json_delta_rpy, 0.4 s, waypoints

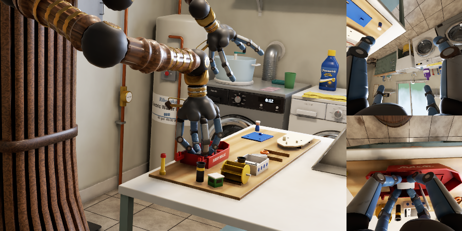R 557 75 46, 10 5 -99, 72 69 11, 29, tips 0 -24 178, 24 -2 177, -2 25 177, -27 3 178. L 412 639 277, 39 55 -73, -89 4 -45, 195, tips 0 110 179, 110 0 179, 0 -110 179, -110 0 179. Base. Camera 1259 -1305 498, -49 84 -22, 86 52 6

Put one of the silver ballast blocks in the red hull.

{"right": {"position": {"x": -2.1, "y": -2.1, "z": -1.0}, "rotation": {"roll": -0.5, "pitch": 0.7, "yaw": -0.5}, "grip": 0.07, "thumb": {"thumb_x": -2.0, "thumb_y": 8.0, "thumb_z": -4.0}, "index": {"index_x": -8.1, "index_y": 9.0, "index_z": -4.0}, "middle": {"middle_x": 9.7, "middle_y": -10.0, "middle_z": -5.0}, "ring": {"ring_x": 12.8, "ring_y": -10.1, "ring_z": -6.7}}, "left": {"position": {"x": 0.0, "y": 0.1, "z": 0.0}, "index": {"index_x": 0.1, "index_y": 0.0, "index_z": 0.0}, "middle": {"middle_x": 0.0, "middle_y": -0.1, "middle_z": 0.0}, "ring": {"ring_x": -0.1, "ring_y": 0.0, "ring_z": 0.0}}, "base": {"forward": 0.0, "left": -0.1, "turn_left": 0.0}}
